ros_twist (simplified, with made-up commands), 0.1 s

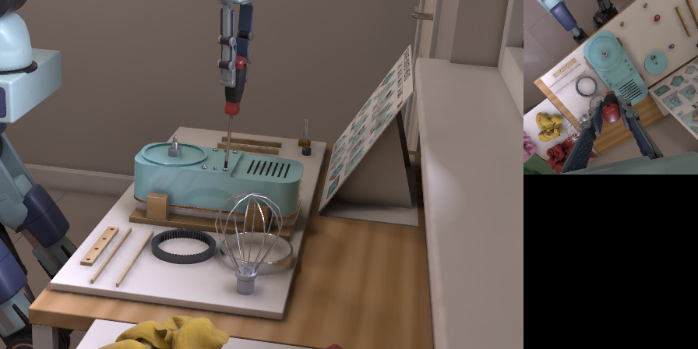R 505 -140 1023, 1 1 -100, 38 92 1, 31. Base. Camera 685 -1514 1366, -8 93 -35, 99 11 6

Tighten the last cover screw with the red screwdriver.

twist: {linear: {x: -0.007, y: -0.010, z: -0.003}, angular: {x: -0.01, y: 0.03, z: -0.86}}
gripper: {position: 0.022}
cmd_vel: {linear: {x: 0.000, y: 0.000}, angular: {z: 0.00}}
